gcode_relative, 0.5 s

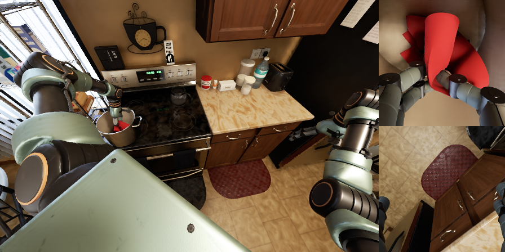R 654 -239 1164, 0 0 -100, 0 100 0, 126, tips 0 -75 146, 12 74 147, -12 74 147. L 284 711 1029, -27 11 -96, -71 -69 12, 0, tips 0 2 140, 12 -9 145, -12 -9 145. Head 34 50. Camera 110 38 1645, 53 36 -77, 56 -83 0

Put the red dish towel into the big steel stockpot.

T2 G91 G1 X-0.7 Y-0.2 Z9.4 A0.0 B0.0 C0.0 S72.4
T2 M100 (thumb) 0.0 28.8 2.1
T2 M100 (index) 0.0 -27.0 0.1
T2 M100 (middle) 0.0 -24.8 1.2
